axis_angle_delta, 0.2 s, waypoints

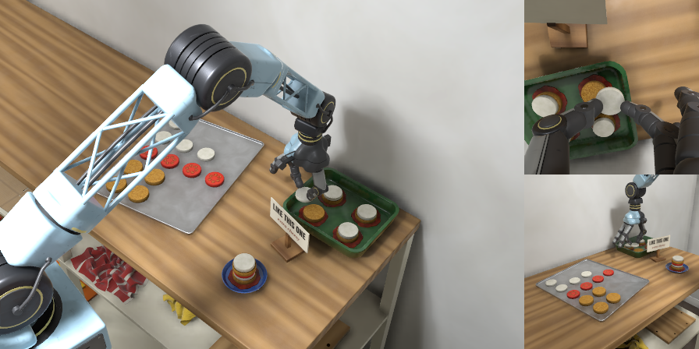R 839 61 949, 1 1 -100, 10 99 1, 27, tips 0 -26 175, 30 102 173, 0 24 177, -30 111 169. Base. Camera -40 -786 2195, 46 54 -70, 76 -64 1

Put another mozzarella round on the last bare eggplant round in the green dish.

position: 0.3 -3.1 -0.4; rotation: -0.90 -0.18 -0.39 0.2; gripper: 1.2; thumb: 0.0 0.3 -0.1; index: 0.0 0.0 0.0; middle: 0.0 -0.5 -0.2; ring: 0.0 0.2 -0.1
base: 0.0 0.0 0.0
